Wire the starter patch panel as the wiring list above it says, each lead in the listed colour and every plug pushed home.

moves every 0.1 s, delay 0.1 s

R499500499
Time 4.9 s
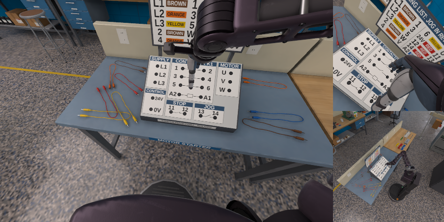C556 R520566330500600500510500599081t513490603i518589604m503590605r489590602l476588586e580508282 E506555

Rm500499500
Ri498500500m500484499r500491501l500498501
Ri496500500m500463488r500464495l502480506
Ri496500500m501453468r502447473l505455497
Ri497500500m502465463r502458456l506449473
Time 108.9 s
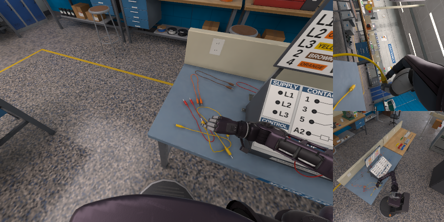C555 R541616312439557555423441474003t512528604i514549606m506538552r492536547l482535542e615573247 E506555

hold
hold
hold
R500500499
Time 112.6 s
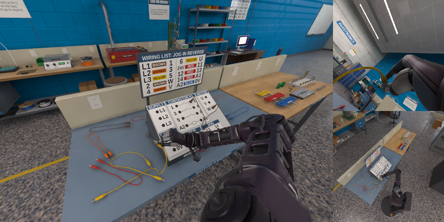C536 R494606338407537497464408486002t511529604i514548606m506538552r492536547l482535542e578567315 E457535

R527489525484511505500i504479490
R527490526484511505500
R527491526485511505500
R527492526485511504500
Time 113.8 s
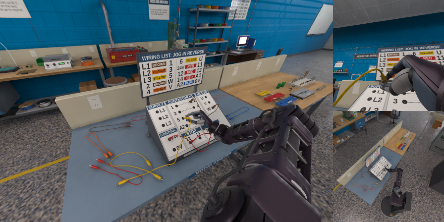C536 R529598373405524522493420559002t513529605i513548606m506538552r492536547l482535542e582557312 E457535

R528502527484512505500
R527503527484512505500
R526504527485511505500
R525506527485511504500
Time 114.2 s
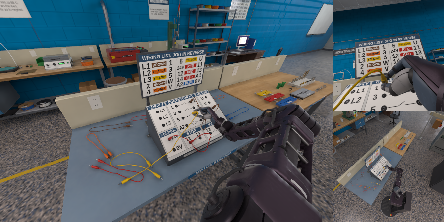C536 R540599385408524532509434575002t512528604i513548606m506538552r492536547l482535542e582556312 E457535

R524508528484511504500
R522511529484512505500
R518514529485511505500
R511518525488509503500
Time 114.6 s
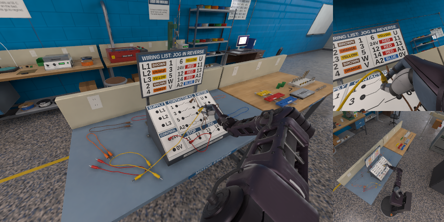C536 R550603397412525540525453585002t512528604i513548606m506538552r492536547l482535542e581559312 E457535

R505520520491506502500
R500514511496504501500
Rt502519493i503481492
Rt501512496i502487495
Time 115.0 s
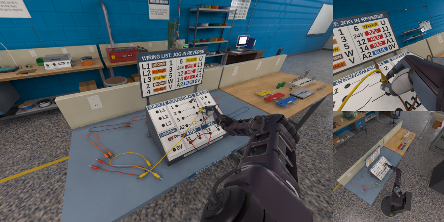C536 R553610404414527544533463587002t512528604i513548606m506538552r492536547l482535542e579566314 E457535

Rt501510497i501489496
hold
Rt503511497
hold
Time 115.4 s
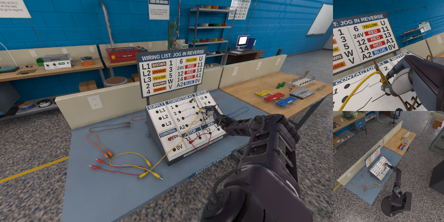C536 R553610404415527544533463587003t510528604i513548606m506538552r492536547l482535542e579566314 E457535

R498499500
hold
hold
hold
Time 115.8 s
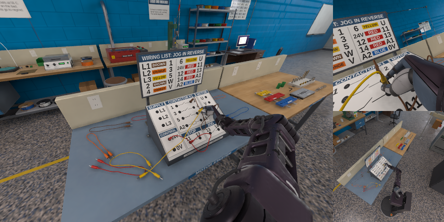C536 R552610404415527544533463587003t511527605i513548606m506538552r492536547l482535542e579566314 E457535

R499499500494496503500
R500500502489494505500
R501500502490495504500
R500502501
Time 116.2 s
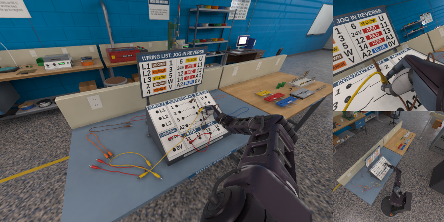C536 R553610405411527537530473592003t511527605i513548606m506538552r492536547l482535542e578567315 E457535

R498503501
R497504501
R497504502
R498505502
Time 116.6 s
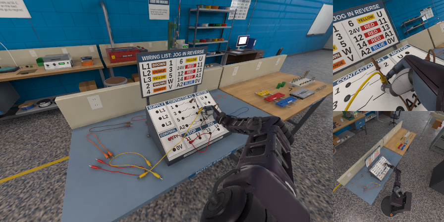C536 R552611406411528535529475592003t511527605i513548606m506538552r492536547l482535542e577569315 E457535

hold
hold
hold
R498502499
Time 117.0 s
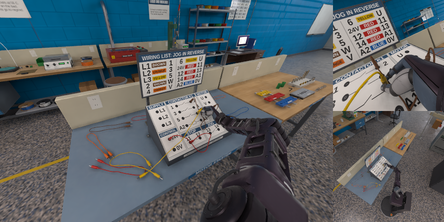C536 R552612406411528535529475592003t511527605i513548606m506538552r492536547l482535542e576571316 E457535

R498503500
R498504501
R497505501t502514496i502487495
R496506502t503516495i503485494
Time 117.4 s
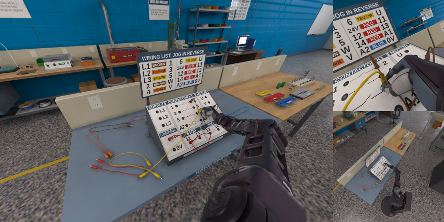C536 R552613407411527536529475592003t512527605i513547606m506538552r492536547l482535542e576572316 E457535

R496506502t502518494i503483493
Rt502520493i503482492
Rt502522492i502480491
Rt503523491i502479490
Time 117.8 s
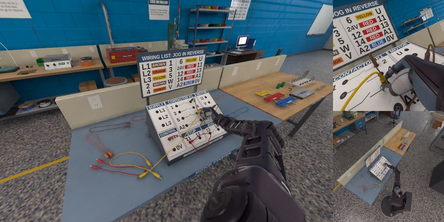C536 R552615407411527536529475592003t512527605i515547605m506538552r492536547l482535542e575574317 E457535

Ri503479490
hold
R498501500t503521492i503482491m500499501l500500501
R499499499t502511496i501492496m500499504r500500502l501499503
